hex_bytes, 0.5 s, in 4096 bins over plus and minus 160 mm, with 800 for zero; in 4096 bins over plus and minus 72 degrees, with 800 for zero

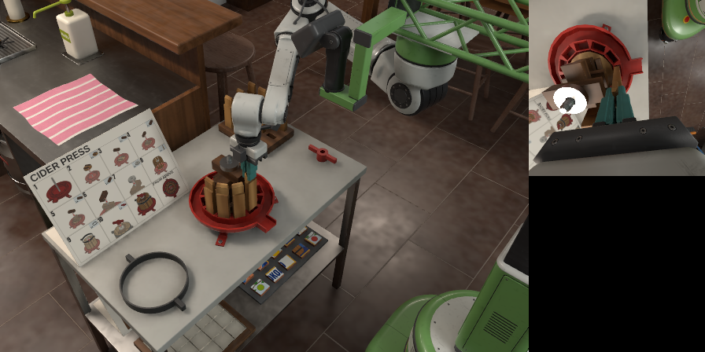R -43 958 1017, 0 100 0, 74 0 -67, 8. Base. Camera 1172, 0 69 72, 100 0 0

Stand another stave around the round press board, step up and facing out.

806800949800800800FFC800800800
